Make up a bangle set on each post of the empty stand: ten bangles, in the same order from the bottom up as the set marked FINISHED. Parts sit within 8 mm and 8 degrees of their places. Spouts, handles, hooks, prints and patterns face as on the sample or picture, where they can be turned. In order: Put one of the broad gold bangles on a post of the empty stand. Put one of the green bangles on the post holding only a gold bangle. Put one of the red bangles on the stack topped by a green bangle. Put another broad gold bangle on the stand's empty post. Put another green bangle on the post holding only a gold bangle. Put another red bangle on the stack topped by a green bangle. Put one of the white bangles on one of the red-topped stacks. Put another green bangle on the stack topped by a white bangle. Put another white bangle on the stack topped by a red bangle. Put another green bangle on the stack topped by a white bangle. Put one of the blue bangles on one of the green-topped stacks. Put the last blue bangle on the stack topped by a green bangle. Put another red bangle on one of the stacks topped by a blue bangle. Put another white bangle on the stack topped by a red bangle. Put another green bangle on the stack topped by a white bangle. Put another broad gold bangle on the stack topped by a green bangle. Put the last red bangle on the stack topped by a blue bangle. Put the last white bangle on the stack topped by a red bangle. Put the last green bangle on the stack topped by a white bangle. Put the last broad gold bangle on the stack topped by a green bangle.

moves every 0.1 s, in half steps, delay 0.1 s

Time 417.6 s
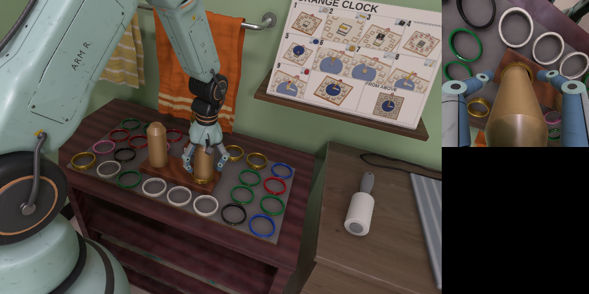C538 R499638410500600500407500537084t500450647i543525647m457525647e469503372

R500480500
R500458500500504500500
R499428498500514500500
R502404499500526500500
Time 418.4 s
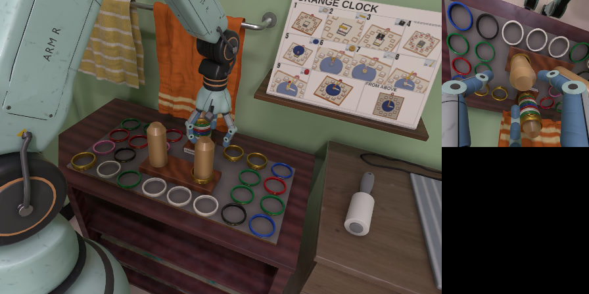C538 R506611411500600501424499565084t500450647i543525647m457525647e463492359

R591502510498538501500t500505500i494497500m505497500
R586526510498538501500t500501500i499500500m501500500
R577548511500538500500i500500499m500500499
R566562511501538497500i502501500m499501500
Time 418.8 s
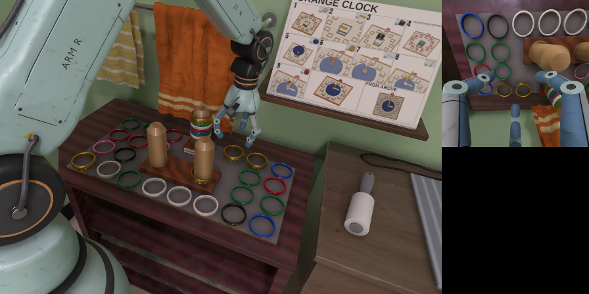C538 R523613413499600500443499582079t500452647i541524647m459524647e472498363

R555576513501538497500i501500500
R543586513502536499500
R533598512500536500500
R526602512500534500500
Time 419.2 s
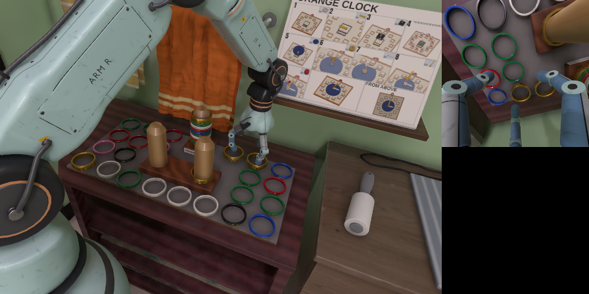C538 R534631415499600500468500595081t500451647i542524646m458525647e483511370

R515588509502526499500
R507564507501518497500
R502536503
R501516502502502499500
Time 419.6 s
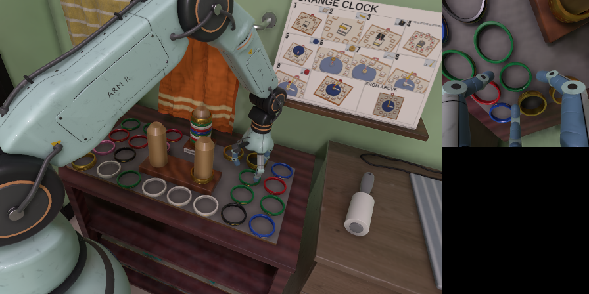C538 R537648417499600500485500599081t500451647i542524646m458525647e491525376

R500506500
hold
hold
hold
R499522498
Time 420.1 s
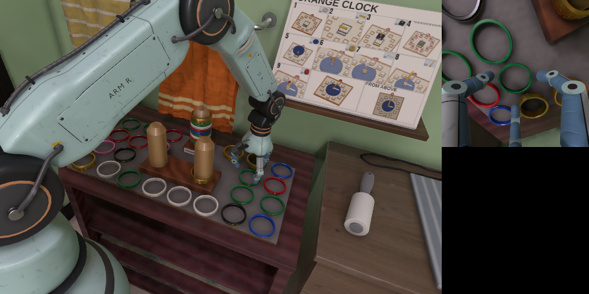C538 R537649417499600501486499599081t500451647i542524646m458525647e491525376

R498542497499500498500
R499540498
R500524500
R500510500
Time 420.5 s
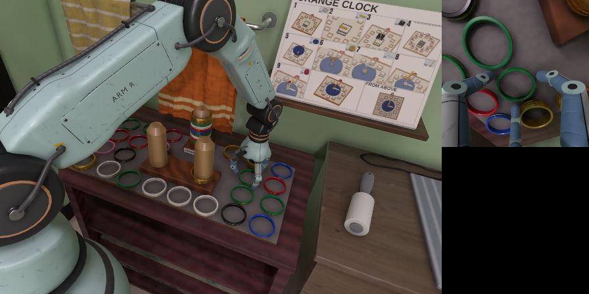C538 R537656417500600500486500599081t500451647i542524646m458525647e492530378

hold
hold
Rt500505500i496498500m504497500
R500500500
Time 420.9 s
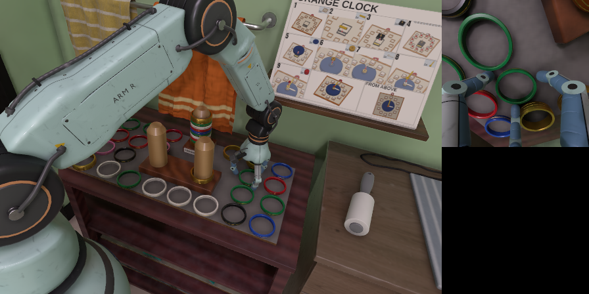C538 R537657417500600500486500599081t500451647i542524646m458525647e493530378

Rt500505500i496498500
R500502500t500505500i496498500m504498500
Rt500501500i498499500m502499500
R499498498t500505499i493496499m507496499
